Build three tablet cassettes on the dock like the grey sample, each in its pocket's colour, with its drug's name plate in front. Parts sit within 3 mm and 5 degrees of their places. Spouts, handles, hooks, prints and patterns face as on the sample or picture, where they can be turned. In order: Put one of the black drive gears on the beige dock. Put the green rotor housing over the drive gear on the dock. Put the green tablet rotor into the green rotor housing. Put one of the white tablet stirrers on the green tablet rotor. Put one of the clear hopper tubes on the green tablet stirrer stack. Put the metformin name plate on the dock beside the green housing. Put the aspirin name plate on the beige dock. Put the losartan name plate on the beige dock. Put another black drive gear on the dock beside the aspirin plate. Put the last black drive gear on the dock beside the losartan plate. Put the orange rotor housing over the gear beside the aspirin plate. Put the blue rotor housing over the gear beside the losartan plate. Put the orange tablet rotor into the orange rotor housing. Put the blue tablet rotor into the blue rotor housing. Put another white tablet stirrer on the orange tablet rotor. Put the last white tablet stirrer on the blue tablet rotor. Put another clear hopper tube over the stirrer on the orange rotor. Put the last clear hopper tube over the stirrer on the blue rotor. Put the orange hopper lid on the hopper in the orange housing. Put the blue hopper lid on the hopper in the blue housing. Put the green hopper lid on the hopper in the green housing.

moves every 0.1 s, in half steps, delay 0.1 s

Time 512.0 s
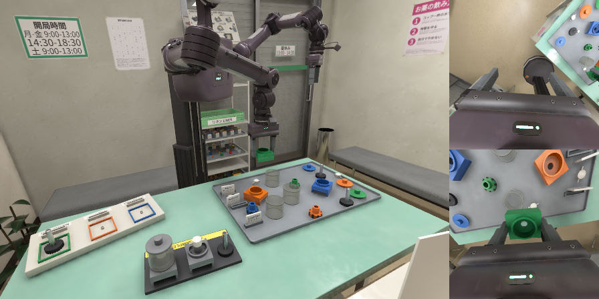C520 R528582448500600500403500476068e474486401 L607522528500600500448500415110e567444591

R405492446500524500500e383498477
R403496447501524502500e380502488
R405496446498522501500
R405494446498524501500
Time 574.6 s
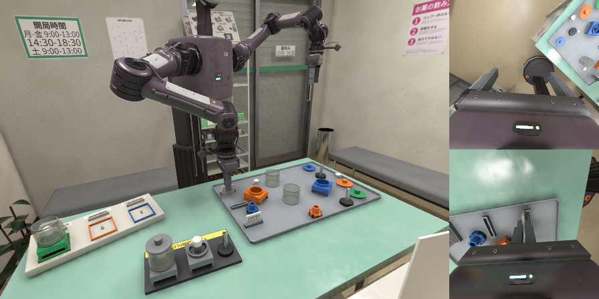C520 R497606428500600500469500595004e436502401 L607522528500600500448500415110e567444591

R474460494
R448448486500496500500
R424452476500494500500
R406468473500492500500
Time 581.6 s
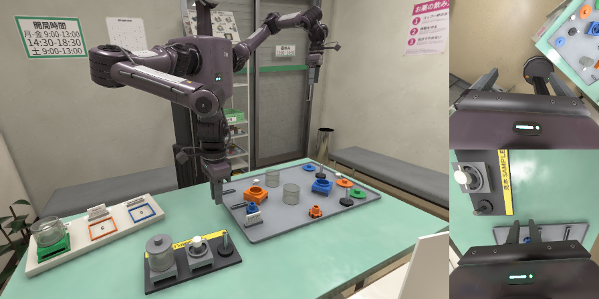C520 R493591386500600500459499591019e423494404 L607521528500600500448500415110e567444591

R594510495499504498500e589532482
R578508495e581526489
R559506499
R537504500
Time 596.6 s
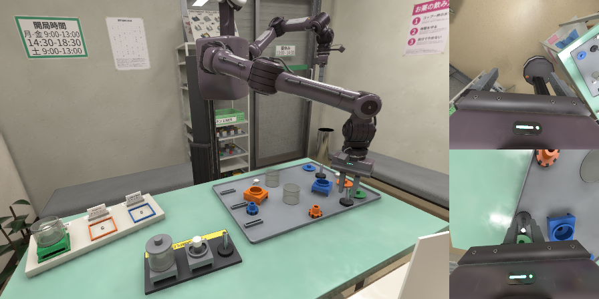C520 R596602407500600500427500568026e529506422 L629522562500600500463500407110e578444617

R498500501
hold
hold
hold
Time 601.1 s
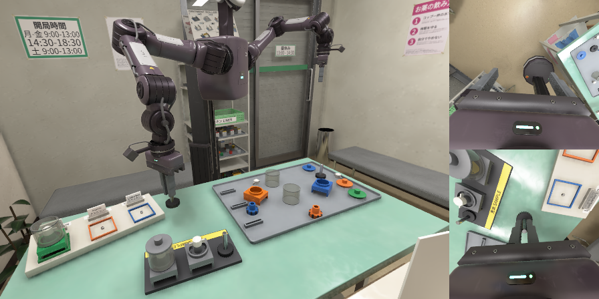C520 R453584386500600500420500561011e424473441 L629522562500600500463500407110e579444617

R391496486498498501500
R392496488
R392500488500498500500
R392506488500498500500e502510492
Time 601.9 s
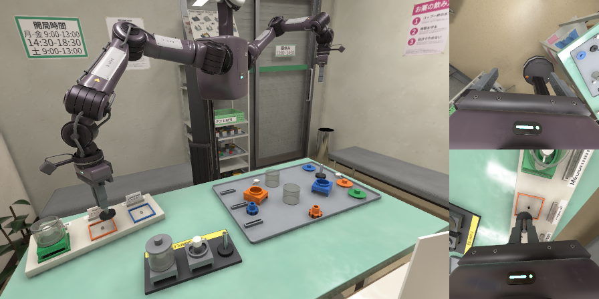C520 R407588380501600500419500559011e424475441 L629522561500600500463500407110e579444617

R481528499
R495516503
R499508503
hold
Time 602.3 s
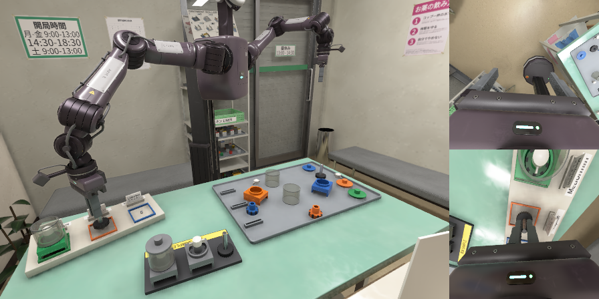C520 R403594379500600500419500559011e424481439 L629522561500600500463500407110e579444617

hold
hold
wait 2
R502498503
hold
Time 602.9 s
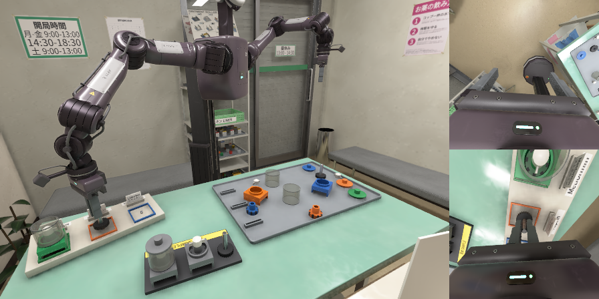C520 R403594379500600500419500559011e424482439 L629522561500600500463500407110e579444617

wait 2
R498500501
R499504498500498500500
R499506498
R498506501
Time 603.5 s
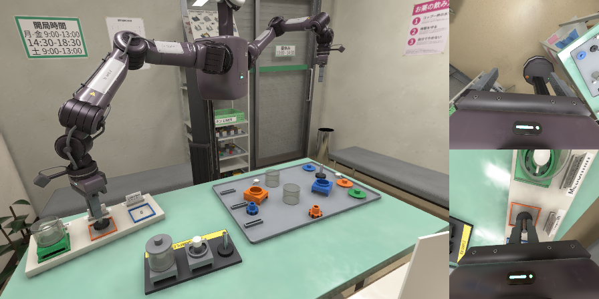C520 R403595379500600500419500558011e425483438 L629522562500600500463500407110e579444617

R499506503
R499506503
R499506503
R499506503
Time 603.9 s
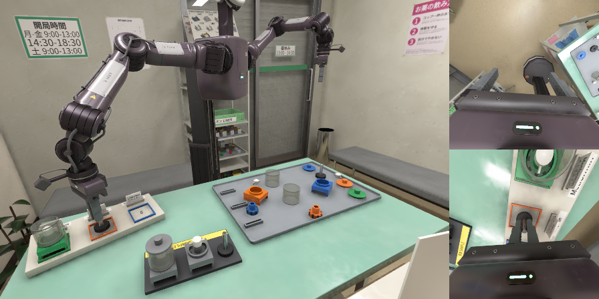C520 R403597379500600500419500558011e425484438 L629522562500600500463500407110e579444617

hold
hold
R498502501
hold
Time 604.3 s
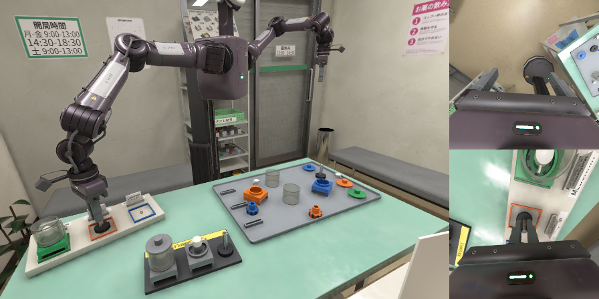C520 R403597379500600500419500558011e425484438 L629522562500600500463500407110e579444617

hold
R498500501
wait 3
R499498503
hold
hold
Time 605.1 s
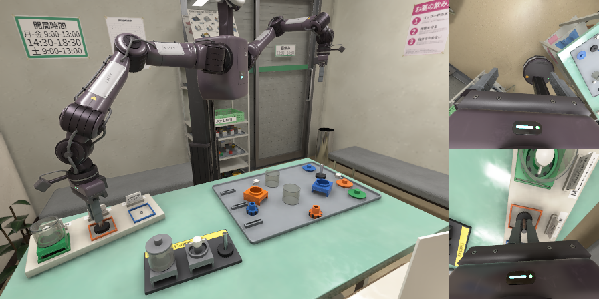C520 R403597378500600500419500558011e425484437 L629522561500600500463500407110e579444617

hold
R499498503500500500515
hold
hold
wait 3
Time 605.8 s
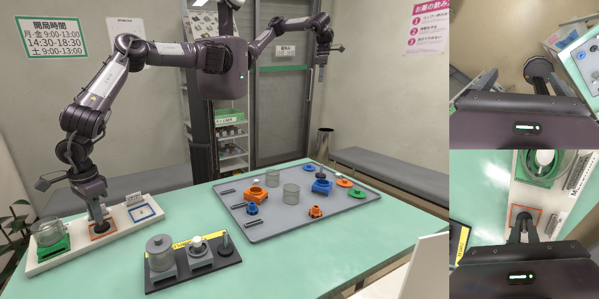C520 R403597379500600500419500558020e425484437 L629522562500600500463500407110e579444617

R499496503
R499486503
R502468503
R502438503
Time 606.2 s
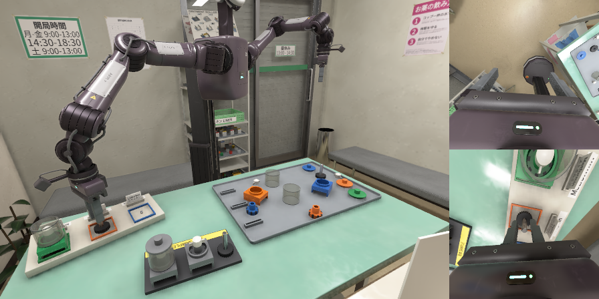C520 R403595378500600500419500558026e425481438 L629522561500600500463500407110e579444617

R509418508
R536424519
R565444530
R585472537
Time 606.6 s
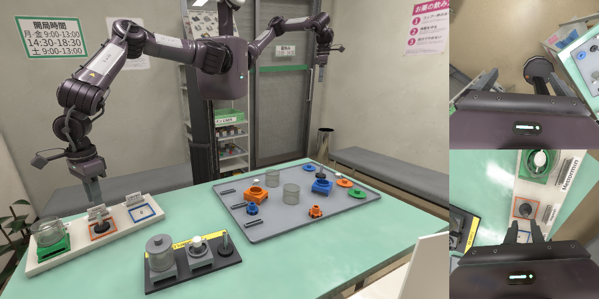C520 R407581380500600500419500558026e423472443 L629522562500600500463500407110e579444617

R594496541e485492534
R599508540
R597510541
R597508541
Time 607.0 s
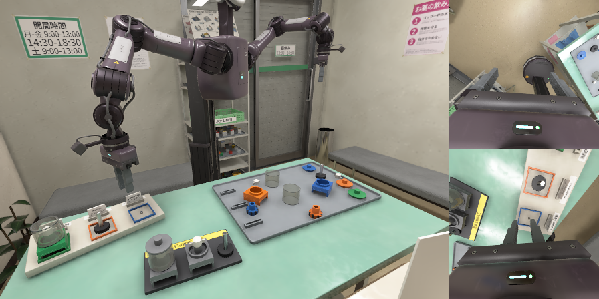C520 R427579388500600500419500558026e420468451 L629522562500600500463500407110e579444616

R595508542
R597508541e499512494
R597508541e499518489
R597506541
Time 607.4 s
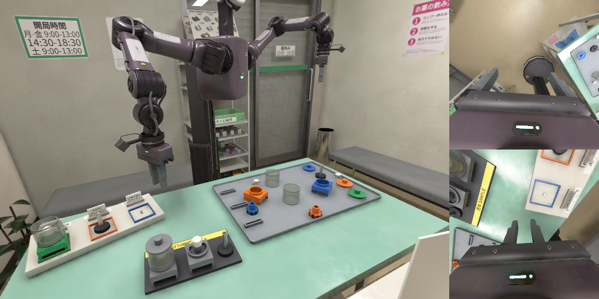C520 R449581397500600500419500558026e420470451 L629522562500600500463500407110e579444617

R595506542
R597508541
R597508541e520526454
R597508541e528530445
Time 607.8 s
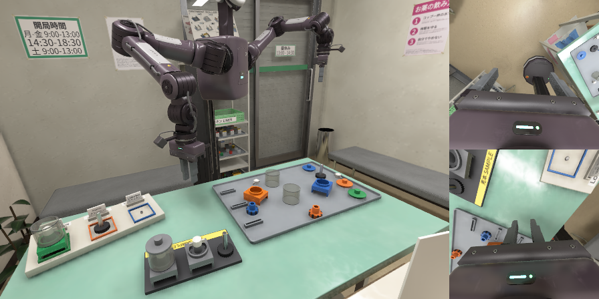C520 R471583406500600500419500558026e422473445 L629522562500600500463500407110e579444617

R597508541e540528436
R597508541e548526431
R596508540e557530431
R595506542e572534429
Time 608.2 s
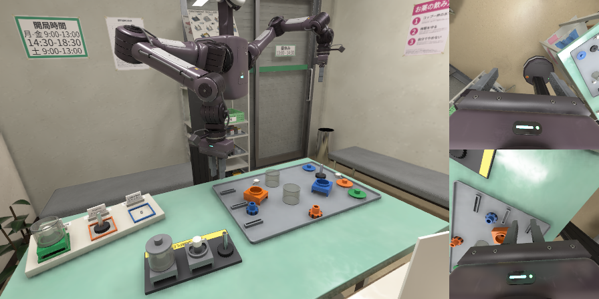C520 R493585414500600500419500558026e430479431 L629522562500600500463500407110e579444617

R595506542
R597506541
R597508541
R597508541
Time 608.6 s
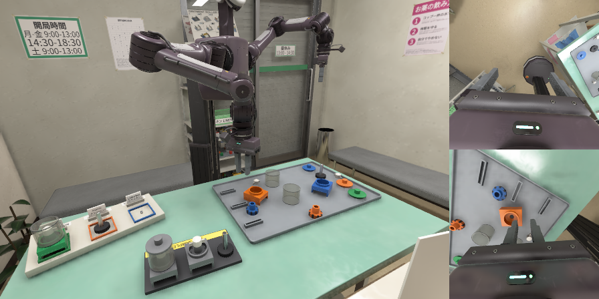C520 R517587424500600500419500558026e453488413 L629522562500600500463500407110e579444617

R595506542
R595506542
R597508541
R595508542e619518490
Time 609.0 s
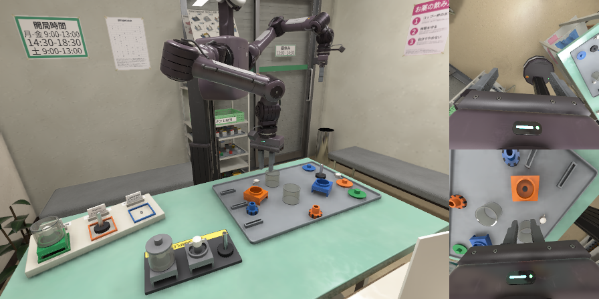C520 R539589433500600500419500558026e478495407 L629522562500600500463500407110e579444617

R595506542e616518501
R596506540e612516510
R594508541
R596506540
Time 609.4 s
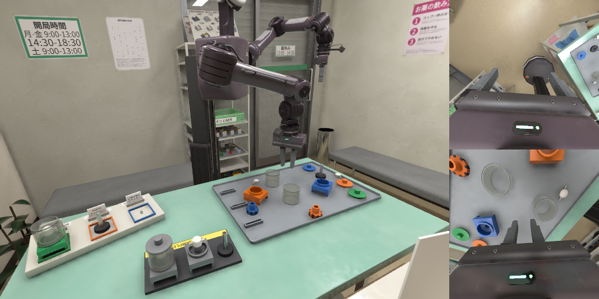C520 R561591442500600500419500558026e503499409 L629522562500600500463500407110e579444617

R595506542e605498535
R595506542e603496543
R592506537e592504549
R579506533
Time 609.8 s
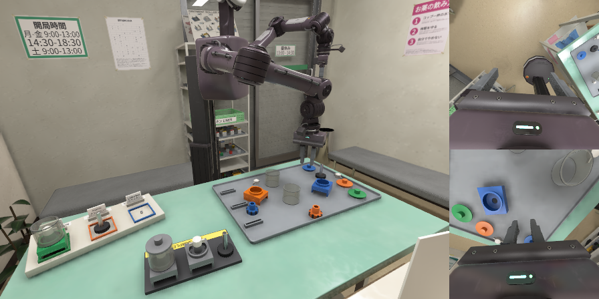C520 R580592449500600500419500558026e520499415 L629522562500600500463500407110e579444617

R561504527
R539502517
R521500509
R506500503
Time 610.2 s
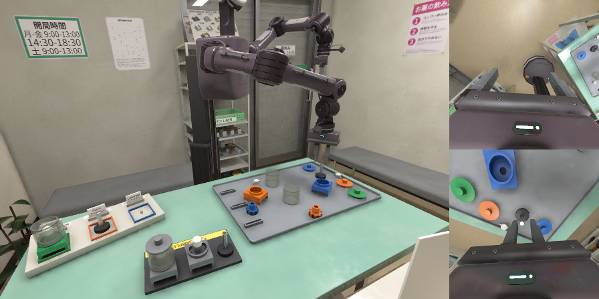C520 R595594456500600500419500558026e533500424 L629522562500600500463500407110e579444617

hold
hold
hold
hold
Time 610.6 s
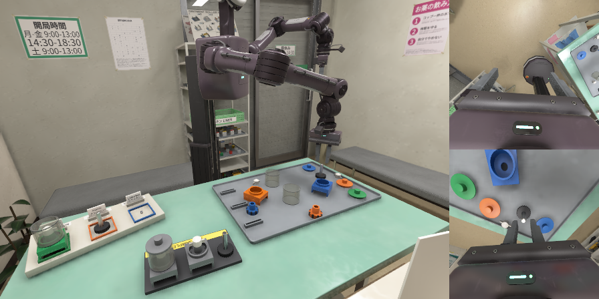C520 R595594456500600500419500558026e534500424 L629522562500600500463500407110e579444617

R498498501
R497498499
R495498496
hold
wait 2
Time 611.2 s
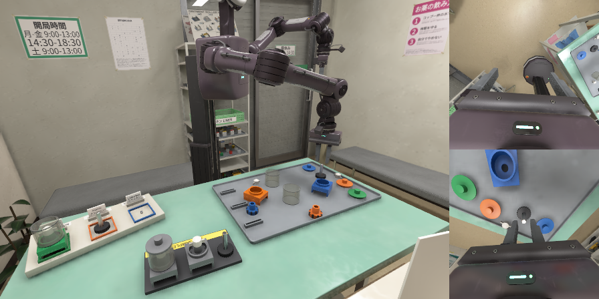C520 R595594455500600500419500558026e533500424 L629522562500600500463500407110e579444617

R497512502
R498524504
R497532502
R497532499
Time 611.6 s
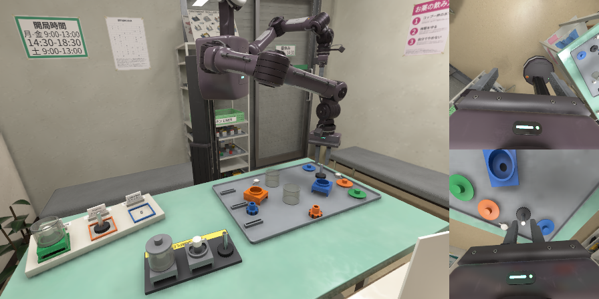C520 R595597456500600500419500558026e533502424 L629522562500600500463500407110e579444617

R497526499
R498514501
R497506502
hold
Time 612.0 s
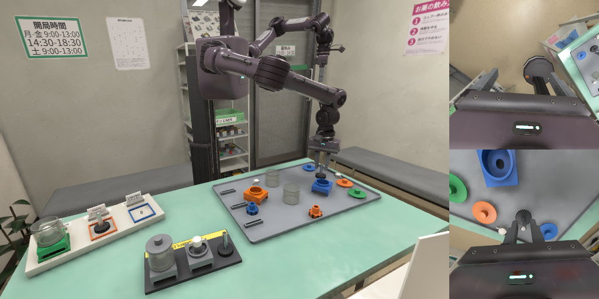C520 R595602456500600500419500558026e534504426 L629522562500600500463500407110e579444617

hold
R497498499500500500481
hold
hold
hold
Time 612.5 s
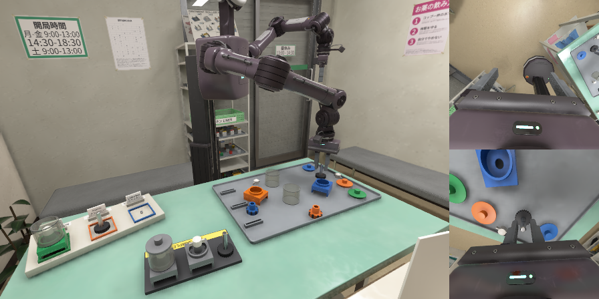C520 R595603456500600500419500558019e534505426 L629522562500600500463500407110e579444617

hold
hold
R497496499
R496484500
R489470497
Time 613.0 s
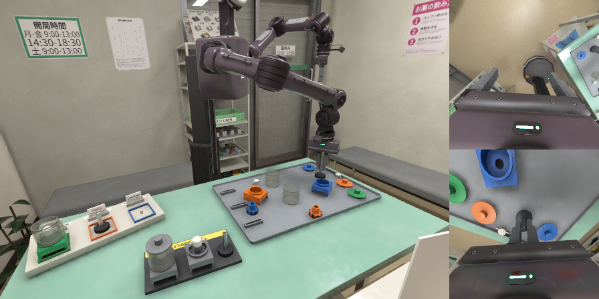C520 R595602456500600500419500558011e534504425 L629522562500600500463500407110e579444617

R466454489
R441442481e453464458
R419450470500502500500e441456453
R403466467e428464454
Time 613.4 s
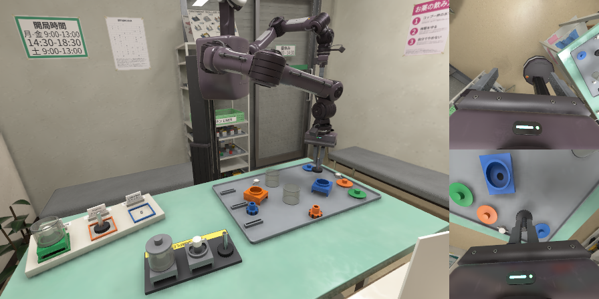C520 R589593454500600500419500558011e527499419 L629522562500600500463500407110e579444617

R398478466
R398486466500502500500
R400492465
R400496465
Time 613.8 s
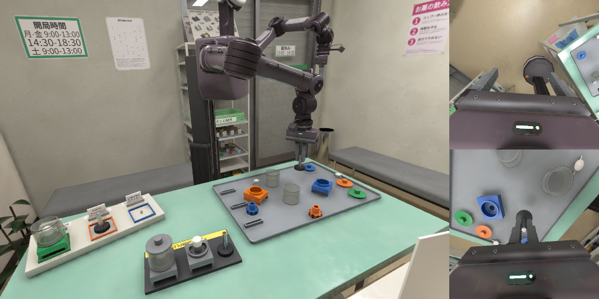C520 R564588445501600500420501560011e502494408 L629522562500600500463500407110e579444617

R398496466501502502500
R395494465
R395494465
R398496466500502500500
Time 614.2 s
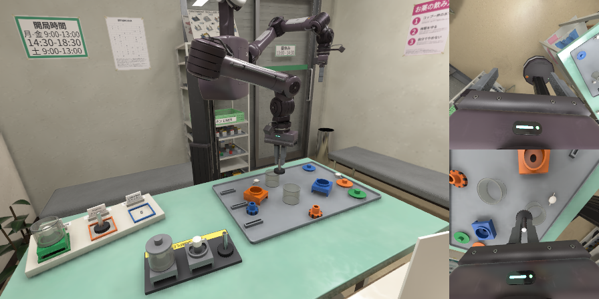C520 R542587437500600500420500560011e476492407 L629522562500600500463500407110e579444617

R399496468
R398494466498502501500
R398494466498502501500
R398496466
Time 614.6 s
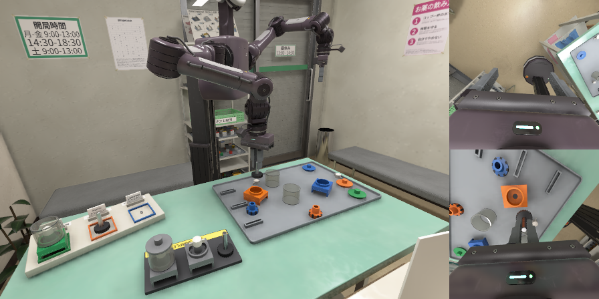C520 R522586430501600500421500561011e456490412 L629522562500600500463500407110e579444617

R398496466500502500500e399486569
R398494466500504500500
R398494466
R398494466
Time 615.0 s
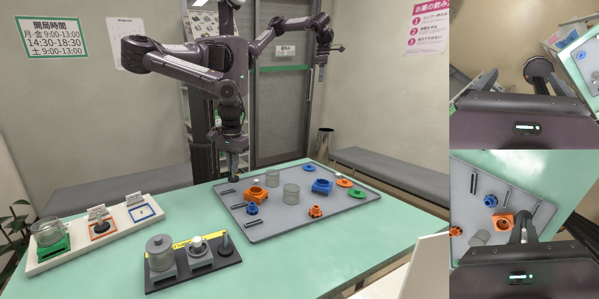C520 R500585423501600500422500563011e432486429 L629521562500600500463500407110e579443617

R401494467498502501500
R401494467e460480571
R398494466e467484567
R398494466500502500500e475482558
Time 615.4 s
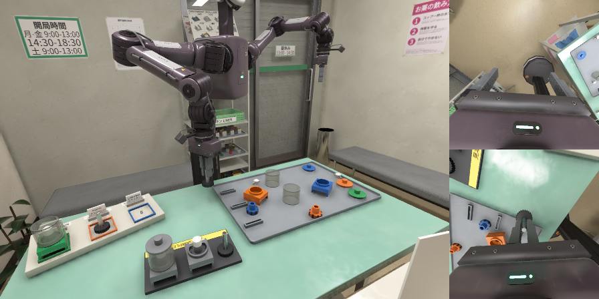C520 R478584415500600500423500564011e420480446 L629522562500600500463500407110e579444617

R396494467e484480546
R399496468500502500500e495470528
R399500468e510446506
R399504468e523434487
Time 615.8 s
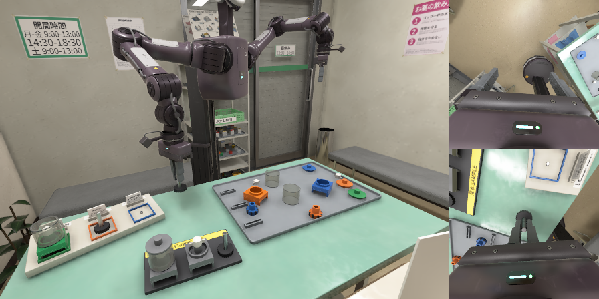C520 R452583406501600500424500565011e417471456 L629521562500600500463500407110e579444617

R402510466e530444472
R406520468498502501500e531462462
R424534476e520494463
R447540484e507520471
